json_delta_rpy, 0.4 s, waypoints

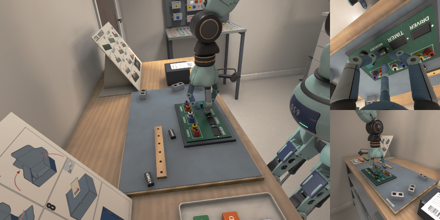R 428 14 58, 0 0 -100, 86 51 0, 26, tips 0 -21 147, 19 10 147, -18 10 146. Base. Camera 567 591 417, -1 -85 -52, -99 7 -9

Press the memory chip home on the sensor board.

{"arm": {"position": {"x": 5.3, "y": 0.5, "z": -19.3}, "grip": 0.19, "index": {"index_x": 0.3, "index_y": 0.0, "index_z": 0.1}, "middle": {"middle_x": 0.0, "middle_y": 0.8, "middle_z": 0.0}}, "base": {"forward": -0.1, "left": 0.0, "turn_left": 0.0}}
